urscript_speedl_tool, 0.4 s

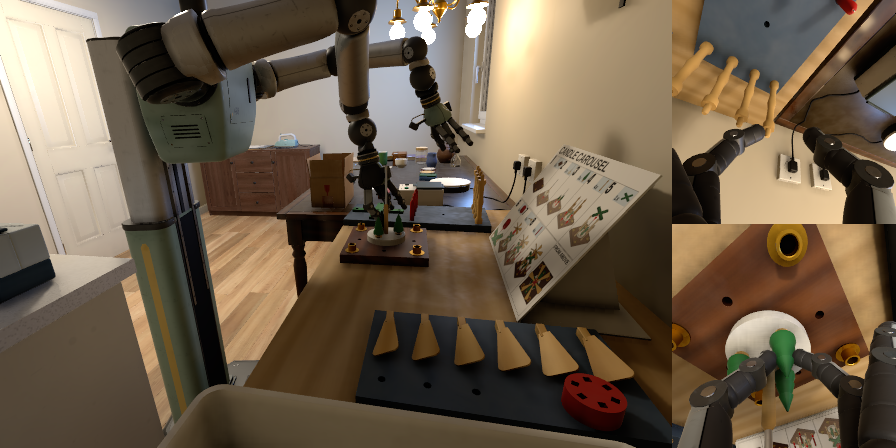R 113 283 907, 20 98 -10, 67 -6 74, 12, tips 0 -15 145, 23 86 142, 0 14 147, -23 85 142. L 358 130 1133, 39 92 9, -22 0 97, 34, tips 0 27 145, 23 -103 129, 0 -25 147, -23 -103 129. Base. Camera 371, -2 32 95, 100 5 0

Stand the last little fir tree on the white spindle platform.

speedl(in_tool([0.000, 0.001, 0.003, 0.00, 0.00, 0.00]), a=5) # right
rq_move(255) # right
set_thumb([0.000, -0.014, 0.004]) # right
set_index([0.000, -0.008, 0.007]) # right
set_middle([0.000, 0.019, 0.007]) # right
set_ring([0.000, 0.000, 0.000]) # right
speedl(in_tool([-0.009, -0.033, -0.007, 0.07, 0.00, 0.16]), a=5) # left
rq_move(184) # left
set_thumb([0.000, 0.000, 0.000]) # left
set_index([0.000, 0.000, 0.000]) # left
set_middle([0.000, 0.000, 0.000]) # left
set_ring([0.000, 0.000, 0.000]) # left
set_base([0.000, 0.000, 0.000])
